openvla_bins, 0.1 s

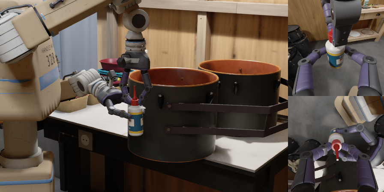R -25 12 1422, 0 97 24, -84 -13 53, 17, tips 0 -16 145, 0 18 146. L -29 54 1434, 65 43 -63, -74 16 -65, 35, tips 0 25 145, 0 -26 146. Camera 628, 1 -97 -25

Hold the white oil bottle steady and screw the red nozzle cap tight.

128 128 128 128 133 129 6 128 116 135 128 146 140 128 128 128 128 128 128 41 128 128 128 128 128 128
